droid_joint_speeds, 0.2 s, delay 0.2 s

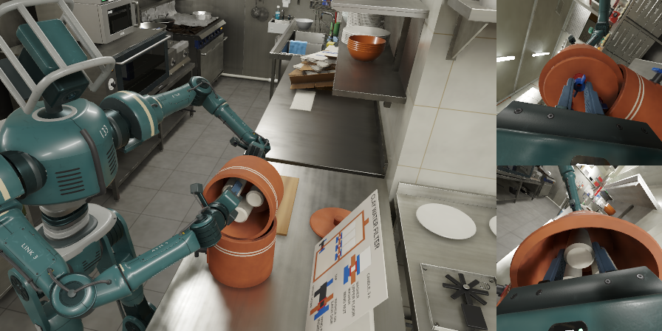R joints 59 3 -67 79 -57 44 -119, 400 234 284, -27 96 -11, 55 25 80, 48. L joints 39 93 -72 91 14 82 160, 362 365 270, 26 -96 11, -22 -17 -96, 20. Torso joints 486. Base. Camera 887 -552 919, -42 75 -51, 86 51 4

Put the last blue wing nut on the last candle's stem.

[0.00, 0.00, 0.00, 0.00, 0.00, 0.00, 0.00, 0.65, 0.01, 0.00, 0.02, 0.07, 0.00, -0.08, 0.01, 1.00, 0.000, 0.000, 0.000, 0.00]
